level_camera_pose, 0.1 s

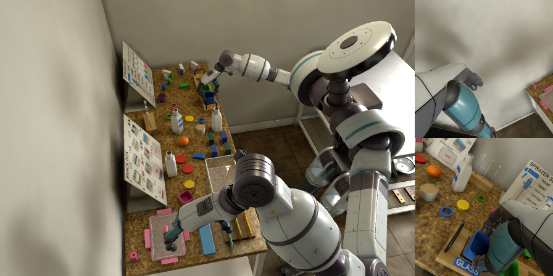R -27 1307 1596, 0 100 0, -97 0 -23, 53, tips 22 20 153, 30 93 155, 6 92 155. L -38 765 386, 0 100 0, 98 0 21, 119, tips 21 14 152, 30 -130 154, 6 -130 154. Base. Camera 1398, -2 73 68, 100 3 0
R493827649500600500403500477053t500500500i500500500m500500500 L490691346500600500598500521119t500500500i500500500m500500500 B500500500

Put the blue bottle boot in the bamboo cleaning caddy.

R494828649500600499403500477038t501518497i500489498m500494499
